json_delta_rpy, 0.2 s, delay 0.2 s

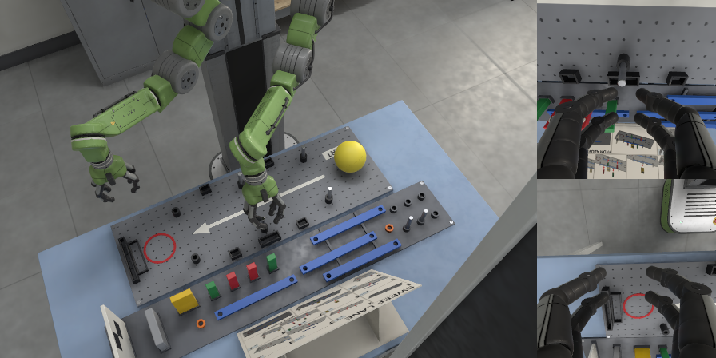R 259 -534 139, 0 0 -100, 0 100 0, 49, tips 18 -32 147, 18 32 147, -18 32 147, -18 -32 147. L 515 -187 103, 34 -1 -94, 0 100 -1, 22, tips 18 19 147, 18 -19 147, -18 -18 147, -18 18 146. Base. Camera 1099 -386 1325, -49 18 -85, 42 91 -5

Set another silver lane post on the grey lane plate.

{"left": {"position": {"x": 22.4, "y": 50.9, "z": 4.8}, "grip": 0.18}}
